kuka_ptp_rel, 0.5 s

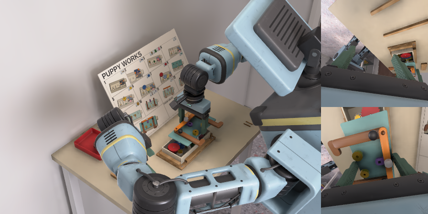R joints 124 4 -92 86 94 -89 -8, 475 56 84, -1 -1 -100, 100 1 -1, 85. L joints 139 65 -109 100 -54 91 -99, 436 322 126, -34 -37 -87, 75 -66 -1, 90. Torso joints 352. Base. Camera -161 980 1068, 50 -59 -63, -77 -64 -1

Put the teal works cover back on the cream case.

R: PTP_REL {A1 -0.98, A2 -4.64, A3 -0.83, A4 -5.05, A5 -0.66, A6 0.91, A7 -0.42}
R: GRIP(75.6)
L: PTP_REL {A1 0.01, A2 -0.10, A3 0.05, A4 -0.03, A5 0.04, A6 0.00, A7 0.08}
